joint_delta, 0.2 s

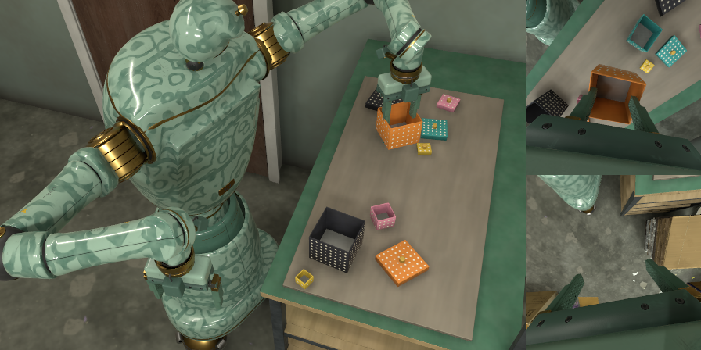R joints 141 74 -112 123 -114 118 -112, 419 -339 190, 0 0 -100, 87 50 0, 110. L joints -38 116 66 114 145 -113 50, 465 322 210, 2 0 -100, 56 83 1, 57. Torso joints 206. Camera 927 -596 1121, -48 46 -74, 74 67 -7

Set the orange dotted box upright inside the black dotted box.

R500499500500500500500500 L544455489556538463482504
